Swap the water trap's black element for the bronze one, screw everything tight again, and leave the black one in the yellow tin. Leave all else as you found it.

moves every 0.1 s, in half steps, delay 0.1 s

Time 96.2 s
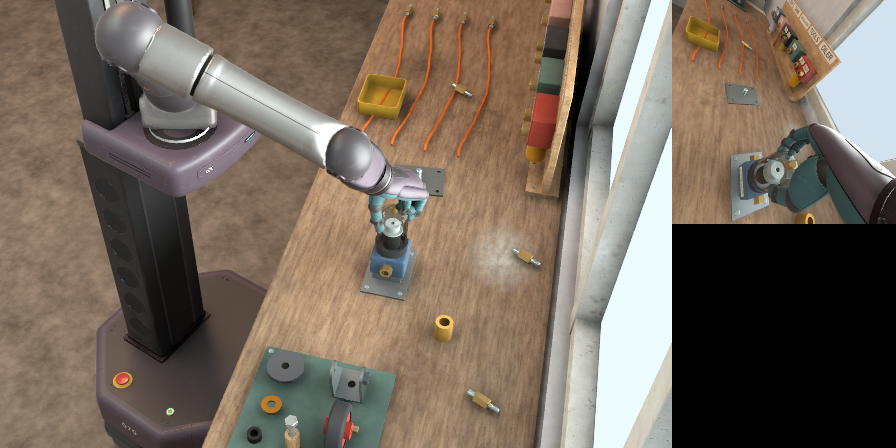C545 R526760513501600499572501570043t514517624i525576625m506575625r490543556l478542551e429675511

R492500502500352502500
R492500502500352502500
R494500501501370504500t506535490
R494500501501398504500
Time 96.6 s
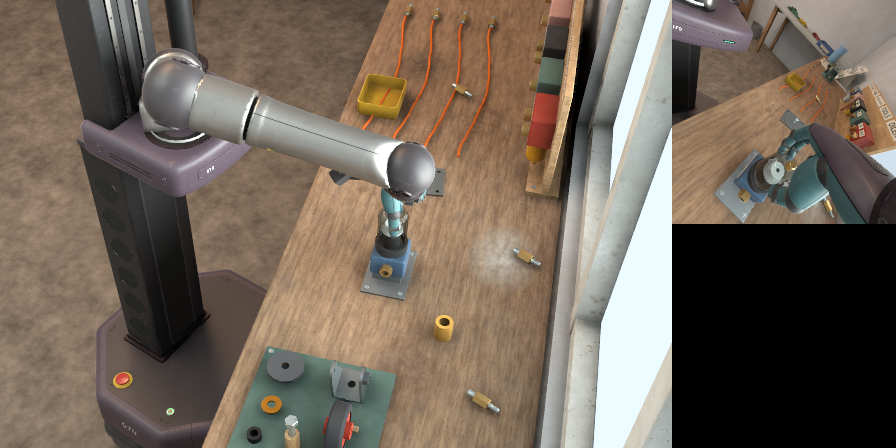C545 R526760513502600499482501598044t514516624i524575625m506574625r490543556l478542551e450692502

R494500501499436504500
R494500499499468502500
hold
R494500499500498502500t503537489i497482496m501485495
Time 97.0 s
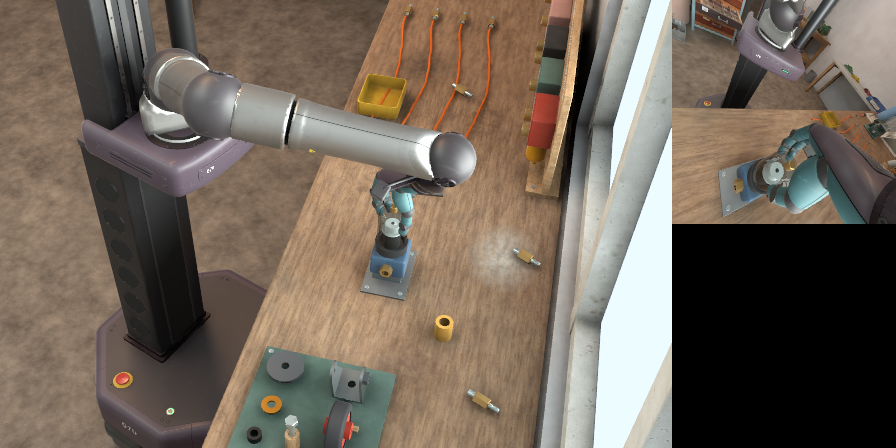C545 R526760513501600499448501585044t516516624i524575625m506574624r490543556l478542551e457694504

hold
Rt503535490m500486495
R494500499500504502500t501518497i499491499m500493498
R494500499500508500500t501500500i501500500m499500500
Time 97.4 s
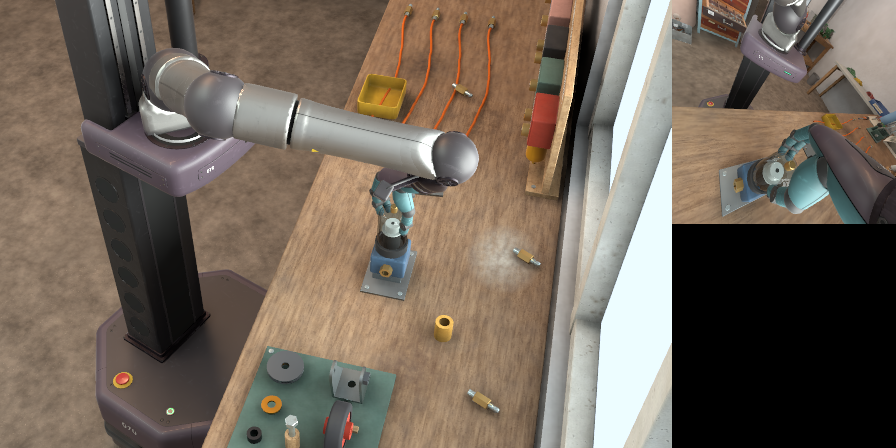C545 R526760513500600500446501584044t515516624i523575625m506574624r490543556l478542551e457694504

R494500499500518500500t501498500i501502500m500502500
R494500499500532500500t501496500i500504500m500504500
R496500499500562500500t501494499i500508500m501508500r500498502l500499502
R498498499500598500500t501496499i500505500m501508500r500499503l500499503e423474488
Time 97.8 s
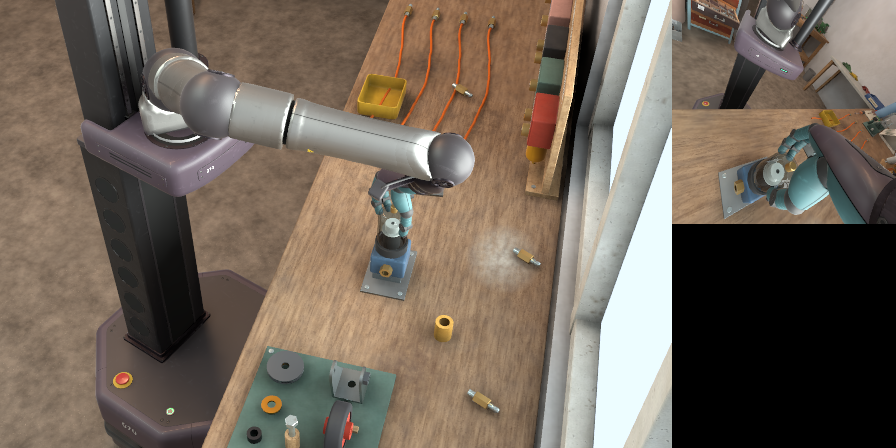C545 R525760513500600499456501590051t515511624i524578625m505577625r490543556l478542551e454693503

R498496500500628500500t500499500m501504501r500498507l501498506
R498496500502642500500t500502500l500499504
R498496500501648498500
R500498500501648498500r500500502l500500502
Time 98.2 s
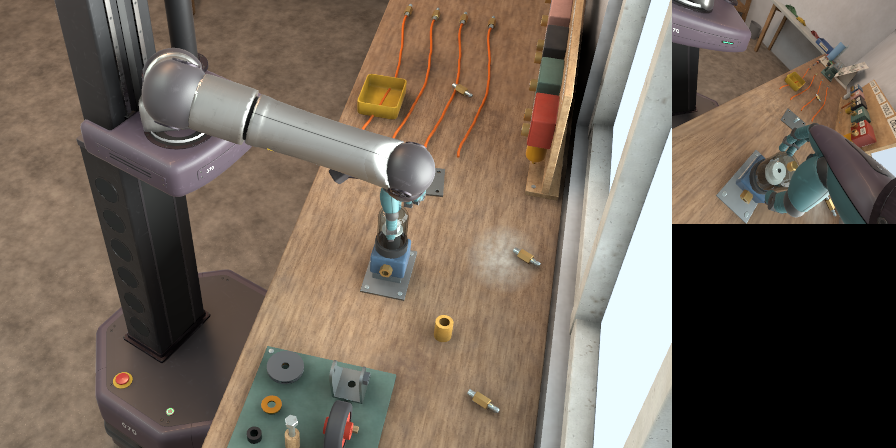C545 R525760513499600499516501599058t516509624i524582625m506583625r490540562l478540556e441687503

R500498500501648498500r500500502
R500498500501648498500r500500502
R498498500500644498500r500500502l501500502
R498500500500638498500r500500502
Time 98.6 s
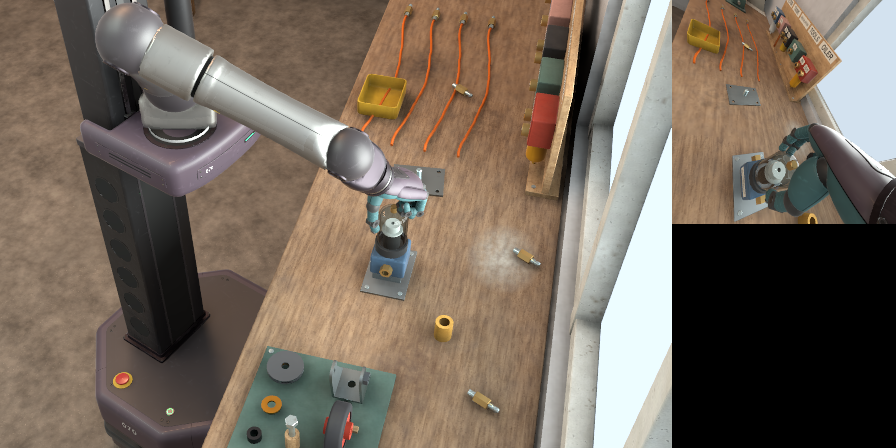C545 R525760513499600500585501552057t516510624i524582625m506582626r490540564l478540558e427670516

R498500500500620498500t499501501
R498496500500600498500l500499501
R498494499498582499500e553458625
R498492499498568499500
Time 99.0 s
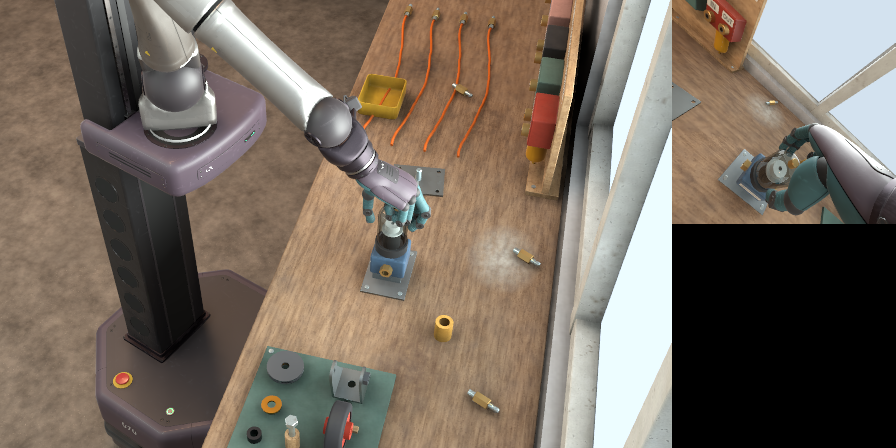C545 R525761513498600501598502482057t515511625i524582625m506582626r490540566l479539559e433655541

R498494500498556499500
R498494500500550498500
R498496500500548498500
R498498500500550498500e536496561
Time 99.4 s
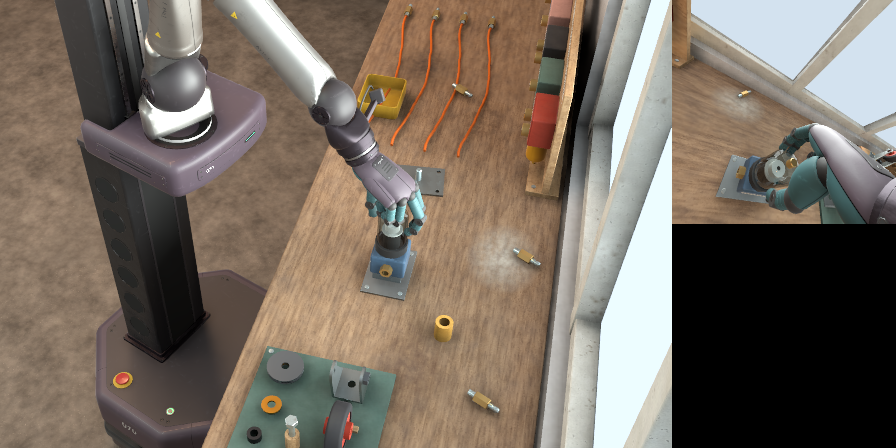C545 R525760513499600501585501448056t515511625i524582625m506582626r490540566l478539560e441651557

R498498500500550500500
R500498500500552500500
R498498499500564500500
R498498499500584500500
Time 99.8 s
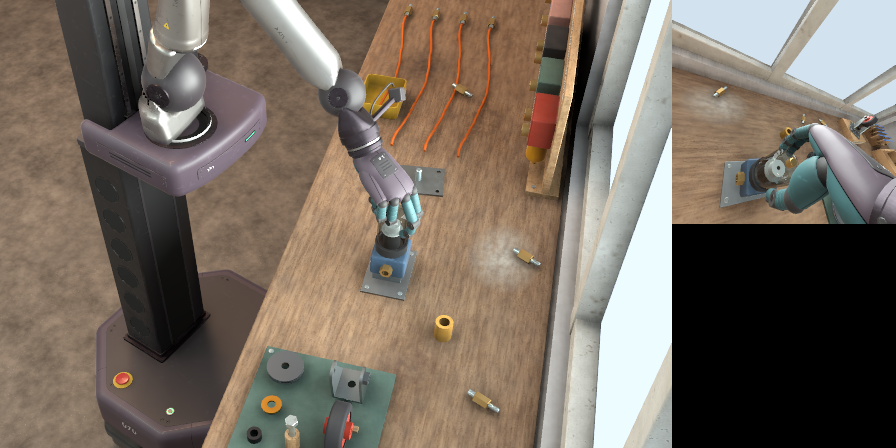C545 R525760513499600501563501423056t515511625i524582625m506582626r490540566l478539560e449651568

R498498500498606500500
R500496500498626500500
R500498500498638500500
R498500500500644500500
